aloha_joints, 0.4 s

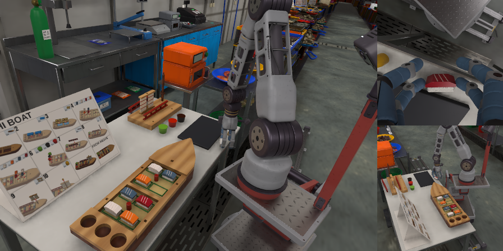R joints 119 26 144 -13 11 -149, 114 -281 842, -3 3 -100, 73 68 0, 50, tips 18 -33 147, 18 33 147, -18 33 146, -18 -33 147. Torso joints 413. Base. Camera 956 265 1507, -62 -59 -52, -73 68 10
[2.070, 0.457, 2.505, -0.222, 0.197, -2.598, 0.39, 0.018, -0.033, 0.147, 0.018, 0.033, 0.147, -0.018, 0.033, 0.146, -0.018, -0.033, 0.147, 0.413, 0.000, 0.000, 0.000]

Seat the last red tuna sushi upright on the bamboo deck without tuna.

[2.070, 0.457, 2.505, -0.222, 0.197, -2.598, 0.25, 0.018, -0.024, 0.145, 0.018, 0.021, 0.145, -0.018, 0.020, 0.145, -0.018, -0.020, 0.145, 0.413, 0.000, 0.000, 0.000]
